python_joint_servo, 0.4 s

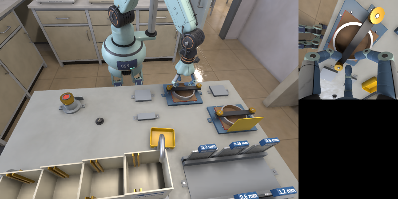R joints -29 28 103 -6 42 39, 415 243 909, 0 0 -100, 100 -9 0, 36, tips 0 -26 133, 23 13 132, -22 13 133. Torso joints 263. Base. Camera 929 -84 1457, -62 18 -76, 24 97 4
arm.servo_j([-0.512, 0.481, 1.797, -0.104, 0.732, 0.677])
arm.gripper.move(0.036)
arm.move_thumb(0.000, -0.026, 0.133)
arm.move_index(0.023, 0.013, 0.132)
arm.move_middle(-0.022, 0.013, 0.133)
torso.move(0.263)
base.move(0.000, 0.000, 0.000)

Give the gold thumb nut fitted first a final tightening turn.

arm.servo_j([-0.425, 0.442, 1.897, -0.098, 0.673, -0.115])
arm.move_index(0.022, 0.013, 0.132)
arm.move_middle(-0.022, 0.014, 0.133)
